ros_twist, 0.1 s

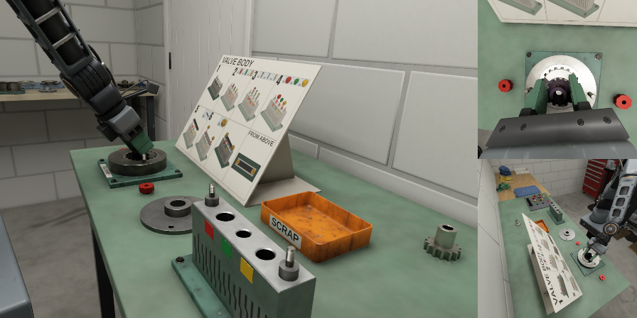R 466 224 64, 56 2 -83, 4 -100 0, 38. Camera 154 -492 297, 62 72 -33, 77 -64 4

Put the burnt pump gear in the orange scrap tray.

twist: {linear: {x: 0.000, y: 0.000, z: 0.000}, angular: {x: 0.00, y: 0.00, z: 0.00}}
gripper: {position: 0.015}
